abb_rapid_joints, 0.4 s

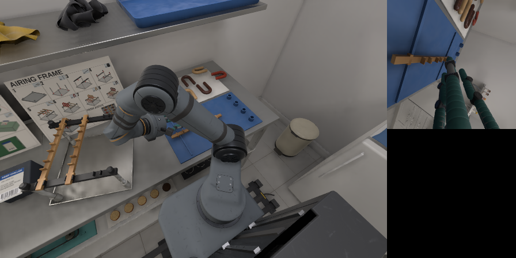R joints 41 -97 37 110 -72 103 -26, 434 -59 111, 19 -85 -49, 90 -4 43, 36. Torso joints 705. Base. Camera 3 131 670, 51 -29 -81, -50 -87 0
MoveAbsJ [41.4,-97.5,36.9,109.8,-71.6,102.9,-26.4], vmax, fine, tool0;
g_MoveTo 35.7;
Set_torso [705.1];
Set_base [0.0,0.0,0.0];

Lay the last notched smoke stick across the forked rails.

MoveAbsJ [49.7,-91.6,38.8,112.5,-70.5,96.7,-21.3], vmax, fine, tool0;
Set_torso [703.2];
Set_base [0.0,-0.1,0.0];
